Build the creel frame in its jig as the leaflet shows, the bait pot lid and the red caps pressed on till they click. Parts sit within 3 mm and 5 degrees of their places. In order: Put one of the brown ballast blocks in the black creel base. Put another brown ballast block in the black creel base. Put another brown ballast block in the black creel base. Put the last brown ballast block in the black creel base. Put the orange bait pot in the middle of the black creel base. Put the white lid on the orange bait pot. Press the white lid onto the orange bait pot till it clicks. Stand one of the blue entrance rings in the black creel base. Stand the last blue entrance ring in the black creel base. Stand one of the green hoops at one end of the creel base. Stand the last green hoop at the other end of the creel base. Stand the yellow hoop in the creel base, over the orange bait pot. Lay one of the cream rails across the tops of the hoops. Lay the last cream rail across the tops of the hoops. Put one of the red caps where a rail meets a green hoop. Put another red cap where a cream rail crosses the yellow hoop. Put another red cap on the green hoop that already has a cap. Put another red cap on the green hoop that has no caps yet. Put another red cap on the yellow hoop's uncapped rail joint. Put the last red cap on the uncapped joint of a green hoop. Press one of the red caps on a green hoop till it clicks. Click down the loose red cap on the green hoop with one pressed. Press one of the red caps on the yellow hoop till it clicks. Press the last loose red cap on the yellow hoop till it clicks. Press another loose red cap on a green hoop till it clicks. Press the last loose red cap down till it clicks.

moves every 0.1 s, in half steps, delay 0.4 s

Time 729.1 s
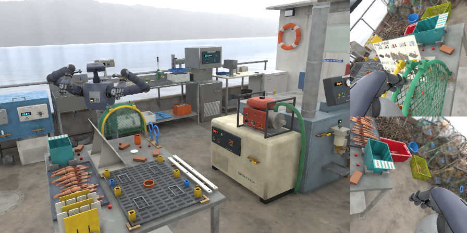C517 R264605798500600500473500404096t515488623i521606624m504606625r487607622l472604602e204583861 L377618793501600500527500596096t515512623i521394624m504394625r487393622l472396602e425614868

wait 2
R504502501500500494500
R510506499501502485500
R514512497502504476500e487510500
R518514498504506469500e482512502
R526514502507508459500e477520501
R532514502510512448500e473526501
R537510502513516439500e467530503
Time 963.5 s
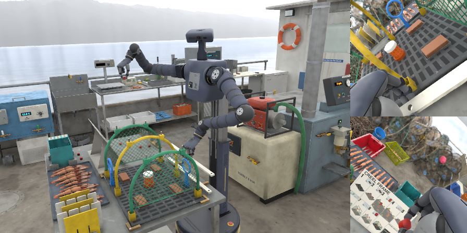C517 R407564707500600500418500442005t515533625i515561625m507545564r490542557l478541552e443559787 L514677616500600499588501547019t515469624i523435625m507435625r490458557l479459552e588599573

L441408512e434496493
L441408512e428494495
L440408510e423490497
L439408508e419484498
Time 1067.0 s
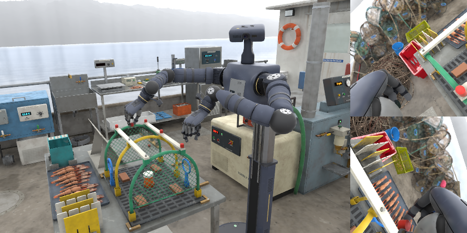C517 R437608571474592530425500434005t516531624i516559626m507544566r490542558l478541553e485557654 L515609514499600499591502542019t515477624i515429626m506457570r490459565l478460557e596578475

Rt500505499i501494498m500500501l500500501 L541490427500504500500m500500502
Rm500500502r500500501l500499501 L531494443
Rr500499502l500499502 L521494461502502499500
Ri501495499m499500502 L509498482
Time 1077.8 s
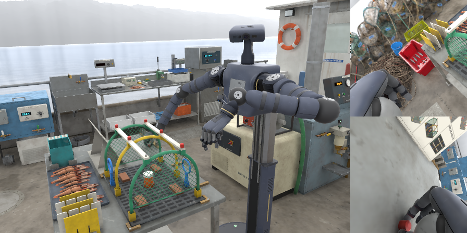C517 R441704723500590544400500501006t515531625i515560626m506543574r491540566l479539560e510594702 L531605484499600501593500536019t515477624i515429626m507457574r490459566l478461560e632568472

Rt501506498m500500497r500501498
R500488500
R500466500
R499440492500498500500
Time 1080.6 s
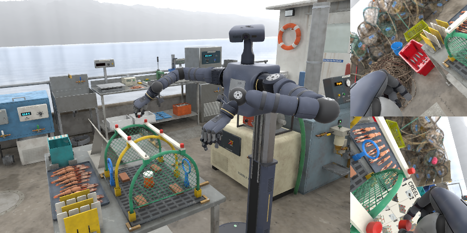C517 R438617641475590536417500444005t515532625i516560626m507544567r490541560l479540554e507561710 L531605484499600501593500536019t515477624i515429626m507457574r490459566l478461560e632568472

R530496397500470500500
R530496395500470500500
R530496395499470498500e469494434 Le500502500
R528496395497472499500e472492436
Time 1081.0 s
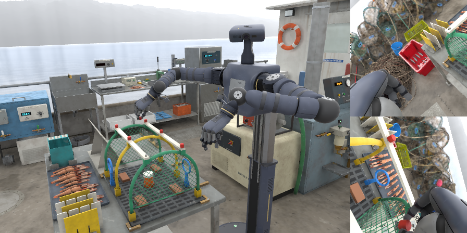C517 R443614618468590530431499427005t515532625i516560626m507544567r490541560l479540554e499560700 L531605484499600501593500536019t515477624i515429626m507457574r490459566l478461560e632568472

R528494397498472501500e475494428
R528496397500472500500e477496427
R526494396500474500500e480500424
R523490395498476501500e484498417
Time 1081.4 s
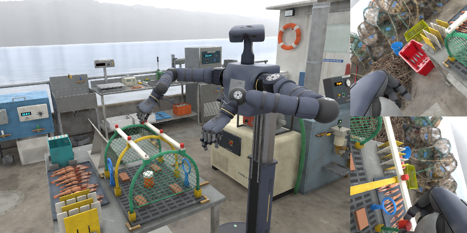C517 R449613595462590522449500414005t515532625i516560626m507544567r490541560l479540554e492560686 L531605484499600501593500536019t515477624i515429626m507457574r490459566l478461560e632568472

R523494395498478501500e489500417
R519492394498480501500e494498413
R516492393500482500500t502505498m500500501l500500501e499498410
R514490394500484500500e504500408
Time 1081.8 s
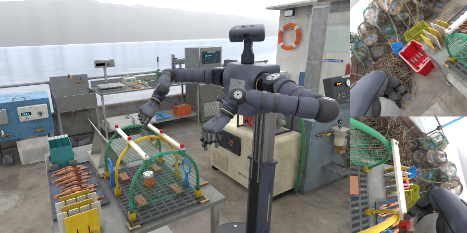C517 R455612572459590514468500405005t515532625i516560626m507544567r490541560l479540554e487559670 L531605484499600501593500536019t515477624i515429626m507457574r490459566l478461560e632567472

R514488392498484501500e511498408
R512490394498486501500t500506498e517500401
R512488392498486501500t500507499i501493498m500500499l500500499e524500399
R511502401500488500500i501492498r500500499l500501499
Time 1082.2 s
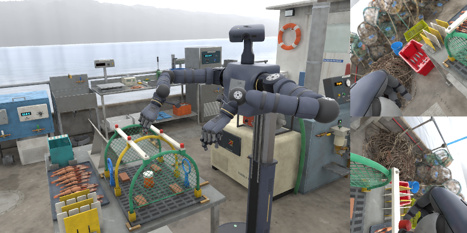C517 R459610548457590508482500402005t516532624i516560626m507544568r490541560l479540554e485558651 L531605484499600501593500536019t515477624i515429626m507457574r490459566l478461560e632568472

R509524416498490501500t501508498m500500498r500501498l500501498
R507540445498492501500
R500544477m500501498r500501498
R497534499t500506499
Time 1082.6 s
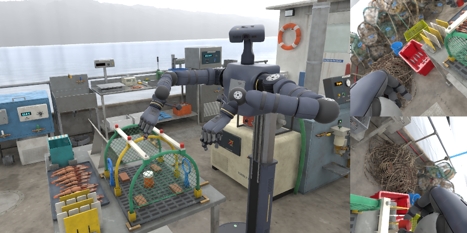C517 R461608524457590503492500400005t516532624i516560626m507544567r490541560l478540554e489558629 L531605484499600501593500537019t515477624i515429626m507457574r490459566l478461560e632568472

R498516505t500504499i501494498m499500500r500499500
Rt500505499m500499502r500499501l501500501
R501500502r500499502
Ri500495499l501499502
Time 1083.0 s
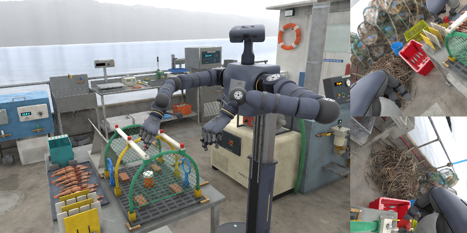C517 R463617514457590501497500400005t516532624i516560626m507545565r490542558l478541553e494563616 L531605484499600501593500536019t515477624i515429626m507457574r490459566l478461560e632568472

R500506500499500503500
R498514501498500505500
R496520501496500506500
R499522503
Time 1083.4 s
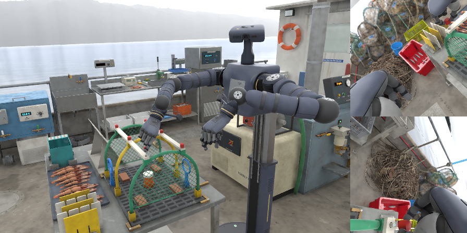C517 R462618515457590501497499400006t516531625i516560626m507544567r490541559l479541554e494565617 L531605484499600501593500536019t515477624i515429626m507457574r490459566l478461560e632568472

R501522502499500503500
R500520500
R502516499
hold
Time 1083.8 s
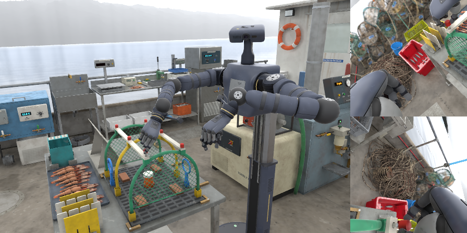C517 R462621514454589499497497400005t516532625i515560626m507544567r490541560l479540555e494566617 L531605484499600501593500536019t515477624i515429626m507457574r490459566l478461560e632568472

hold
hold
hold
Rt500504499i501496499m500500501
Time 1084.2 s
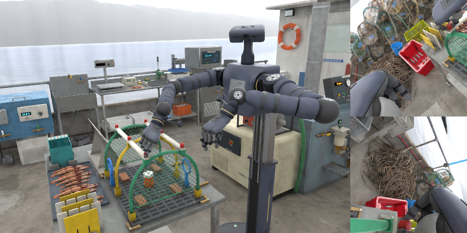C517 R462624514453588498497497400005t516532625i515560626m507544567r490541560l479540555e494569617 L531605484499600501593500536019t515477624i515429626m507457574r490459566l478461560e632568472

Rt500501500i500499500
Rt500499500i500501500m500500499
Rt500498500i499502500m500500499
Rt500497500i499503500
Rt500496500i499504500
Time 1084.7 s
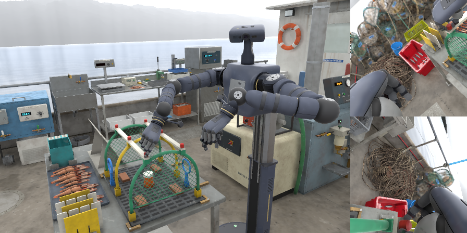C517 R462624514453588498497497400006t516532625i516560626m507544568r490541560l479540555e494569617 L531605484499600501593500536019t515477624i515429626m507457574r490459566l478461560e632568472

Rt500489500i500510499m500500502r500500502l500500502
Rt500489500i500508499r500499504l500499502
Rt500493499i500505499r500499505l500499503
Rt500501500m500500502r500499503
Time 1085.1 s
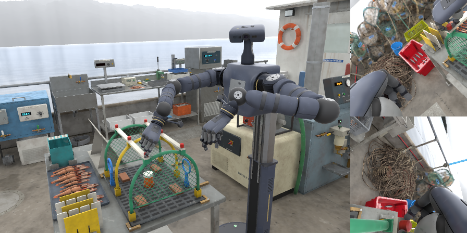C517 R462625514453588498497497400009t515529625i515563627m507544567r490541560l479540555e494569617 L531605484499600501593500536019t515477624i515429626m507457574r490459566l478461560e632568472

Rt500504500m499500505r500500502l500500502
Rm500500502
R500496500m500500502l500500501
R500478500i500499500m500500502
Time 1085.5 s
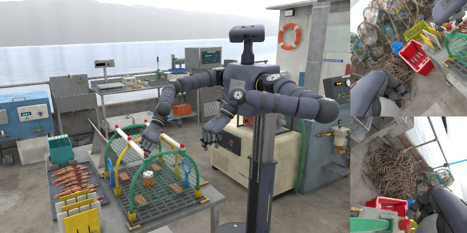C517 R462625514453588499497497400023t515519624i515571625m507544569r490540564l479539557e494569617 L531605484499600501593500536019t515477624i515429626m507457574r490459566l478461560e632568472

R498458501497502499500e496472506
R499444503496502495500
R499442503496504489500
R497460503494506481500
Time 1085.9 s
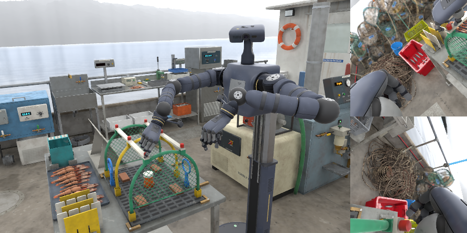C517 R462624514453588499497497400020t515523624i515571625m507543572r490540566l478539559e494569617 L531605484499600501593500536019t515477624i515429626m507457574r490459566l478461560e632568472

R493484504491510474500
R491500505487512468500
R492502503485510469500
R493500504486510471500
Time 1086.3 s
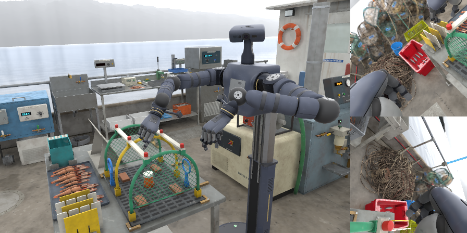C517 R462613514458591497494494400019t515523624i515571625m506543574r490540566l478539559e493563619 L531605484499600501593500536019t515477624i515429626m507457574r490459566l478461560e632568472

R495502504486512471500
R495502504484512472500
R498502505485510475500
R495502504487506481500
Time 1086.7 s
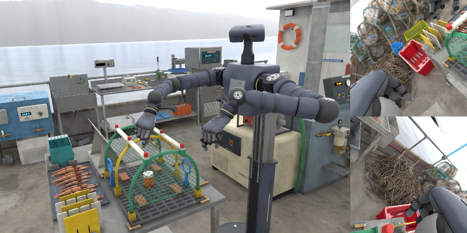C517 R461612515479597490484487402019t515523624i515571625m506543574r490540566l478539559e493566621 L531605484499600501593500536019t515477624i515429626m507457574r490459566l478461560e632568472

R497502503492504488500
R499500503496502493500
hold
hold
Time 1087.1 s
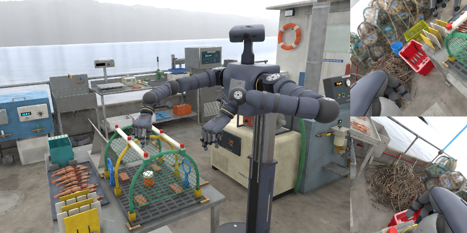C517 R461613515497598481474481406019t515523624i515571625m506543574r490540566l478539559e492570623 L531605484499600501593500536019t515477624i515429626m507457574r490459566l478461560e632568472

hold
R500500500
hold
Rt515506500i500508501m500500505r500500502
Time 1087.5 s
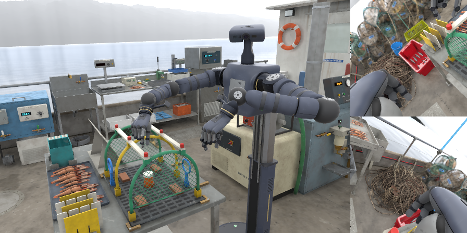C517 R461613516501597478471479407019t515523624i515571625m506543574r490540566l478539559e492572625 L531605484499600501593500536019t515477624i515429626m507457574r490459566l478461560e632568472

Rt539524493i501532497m498511532r499500517l501498505
Rt550544478i504557484m496554551r496527548l497507529
Rt536558462i510556477m498597529r491578546l488543544
Rt502560455i509536478m500596494r493597515l477576524
Ri507516486m502558476r496576484l483572499
Rt491517486i503503497m501512492r501525488l495534490
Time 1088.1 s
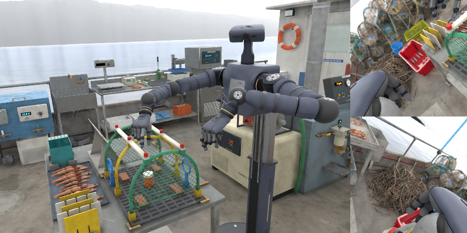C517 R461613516501597478472479406018t533530624i515583626m506543584r490539571l479538560e492572625 L531605484499600501593500536019t515477624i515429626m507457574r490459566l478461560e632568472

Rt497501501i499494506m500493505r501504497l500509493
Rt498485511i492464522m499456520r501476513l501496502
Rt488471514i491431524m500414501r504429508l507462510
Rt476459507i495424513m502410465r506408473l516429491
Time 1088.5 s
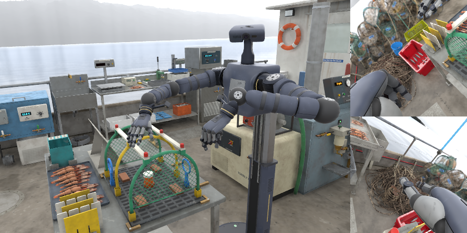C517 R461613515501597478472479406030t562598578i525638604m504648607r482634608l459607598e492572624 L531605484499600501593500536019t515477624i515429626m507457574r490459566l478461560e632568472

Rt469457495i499450501m503443454r506434452l516435468
Ri501476496r503474458l519469460
Rt487486494i500494499l507494475
Rt494495498i500495499m500499494r500499493l500500491
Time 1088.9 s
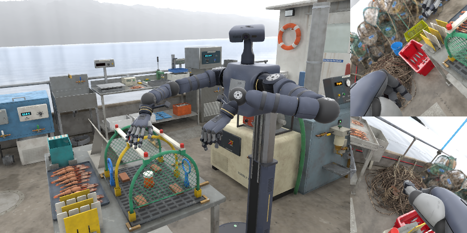C517 R461613516501597478472479406000t554589587i518603625m503601625r484607619l461604599e492572624 L531605484499600501593500536019t515477624i515429626m507457574r490459566l478461560e632568472

R500502500t497497499i500496499m500500495r500500495l500500496
R500516500t498497499i500498499
R501532502503500501500i500498499e501506497
R501540502
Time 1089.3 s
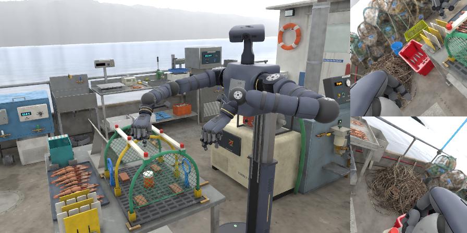C517 R461613516501597478472479406000t524547582i517552626m506544579r490540571l478539564e492572625 L531605484499600501593500536019t515477624i515429626m507457574r490459566l478461560e632568472

R499536503
R499534503
R497532503i499503501
R498542505
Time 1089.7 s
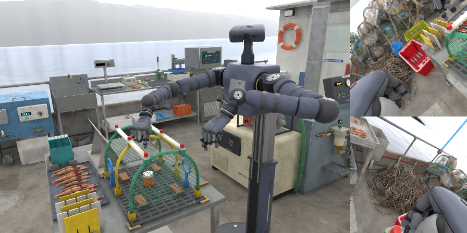C517 R461616516501598479472480406000t521544580i517549624m506544575r490540566l478539560e492573624 L531605484499600501593500536019t515477624i515429626m507457574r490459566l478461560e632568472

R496550506
R493550504 L492504496499500498500
R492548503
R496532499i500502501
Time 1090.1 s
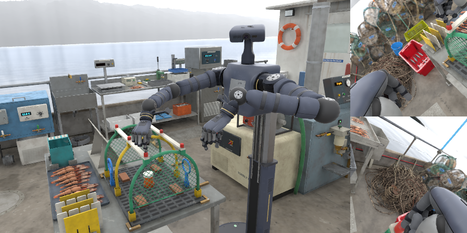C517 R461621516500597477472478407000t521544580i517547624m506544575r490540566l478539560e493576624 L532605485499600501593501536019t515477624i515429626m507457574r490459566l478461560e632568472

R497512499i500502501
R497490499i500501500
R497468499i500498499
R499454498
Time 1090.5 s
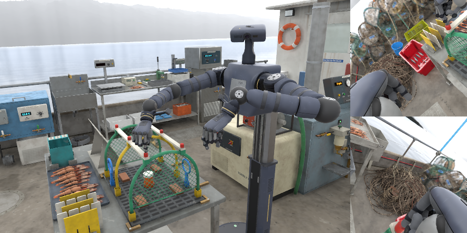C517 R461621516500597476472476407000t521544580i517548624m506544575r490540566l478539560e493577624 L532604485499600500593501537019t515477624i515429626m507457574r490459566l478461560e631568472

R504460501498500501500i500497499
R504476501
Ri500499500
R498502501
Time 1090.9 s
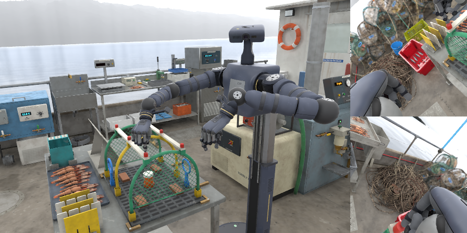C517 R460618515501598479472480406000t521544580i517549625m506544575r490540566l478539560e492575624 L531605484500600500593500536019t515477624i515429626m507457574r490459566l478461560e631568472

Ri500502501
hold
hold
hold
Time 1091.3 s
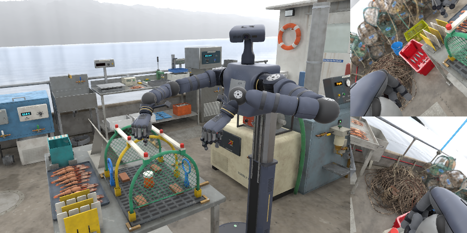C517 R461612516500597478472479406000t521544580i517546624m506544575r490540566l478539560e492572624 L531605485500600500593500536019t515477624i515429626m507457574r490459566l478461560e631568472

R503500503e497490503
R518500509e493492515
R536500519e487494536
R557500531
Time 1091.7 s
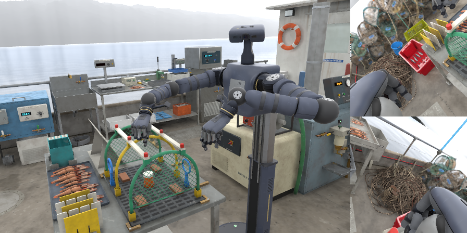C517 R461613516501598478472479406000t521544580i517548625m506544575r490540566l478539560e492572625 L531605484500600500593500536019t515477624i515429626m507457574r490459566l478461560e631568472

R571498541502500499500
R581498544
R584502543
R584506543
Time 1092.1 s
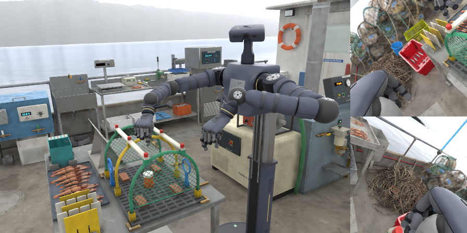C517 R465613517500598478472479406000t521544580i517548625m506544575r490540566l478539560e490571629 L531605484500600500593500536019t515477624i515429626m507457574r490459566l478461560e631568472

R582508542e495502535
R575510540
R565510535502500499500 L500500500
R551510527
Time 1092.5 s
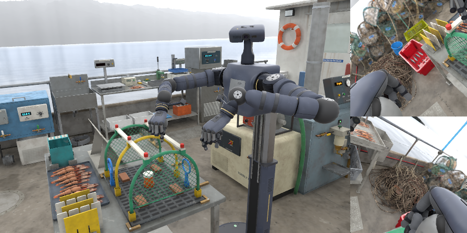C517 R482613527500598478472479406000t521544580i517548625m506544575r490540566l478539560e487570640 L531605485500600500593500536019t515477624i515429626m507457574r490459566l478461560e631568472

R536508517
R518504509
R505502502
hold
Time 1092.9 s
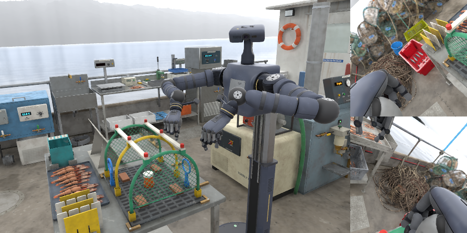C517 R498615535500598479471480406000t521544580i517548625m506544575r490540566l478539560e486572647 L531605484500600500593500536019t515477624i515429626m507457574r490459566l478461560e631568472

hold
hold
hold
hold
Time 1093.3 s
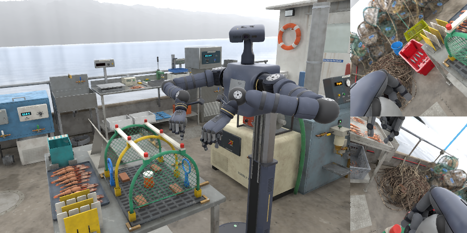C517 R503616538500598479471480406000t521544580i517548625m506544575r490540566l478539560e487574648 L531605484500600500593500536019t515477624i515429626m507457574r490459566l478461560e631568472

R502500499
hold
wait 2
R501512502
R499526503499500498500
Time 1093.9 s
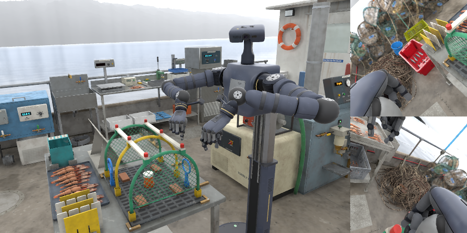C517 R503616537501598479471480406000t521544580i517548625m506544575r490540566l478539560e487574648 L531605484500600500593500536019t515477624i515429626m507457574r490459566l478461560e631568472

R499532503
R497530503
R499526503
R498534505
R498542505
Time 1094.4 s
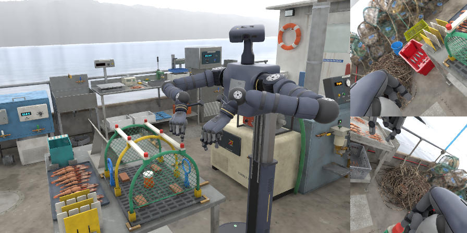C517 R503619538501598479471480406000t521544580i517548625m506544575r490540566l478539560e487576649 L531605484500600500593500536019t515477624i515429626m507457574r490459566l478461560e631568472

R495548504
R493550504
R493546504i499499500
R496526501e499496496
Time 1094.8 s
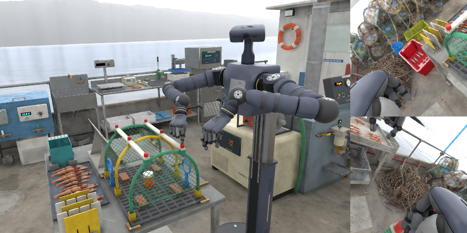C517 R503621538501597477472478407000t521544580i517548625m506544575r490540566l478539560e487578649 L532605485500600500593500536019t515477624i515429626m507457574r490459566l478461560e631568472

R497502499e497482491
R499482496e496474489
R499466498i500498499e496476495
R503470501501500502500i500499500
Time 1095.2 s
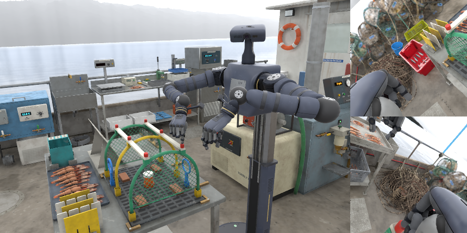C517 R503621538501597475472476407000t521544580i517548625m506544575r490540566l478539560e488579650 L532605485499600500593500536019t515477624i515429626m507457574r490459566l478461560e631568472

Ri500501500
Ri500501500
R499500498i500501500
R496500501
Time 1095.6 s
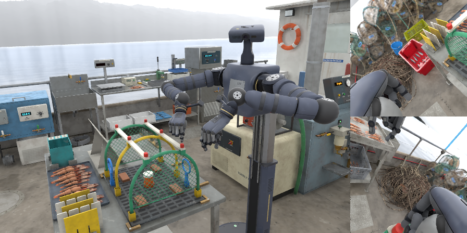C517 R502617537502598479471480406000t521544580i517547624m506544575r490540566l478539560e487574649 L531605484500600500593500536019t515477624i515429626m507457574r490459566l478461560e631568472

R489496518500504500500
R482490540500510500500
R470488561500514500500
R460488575500516500500
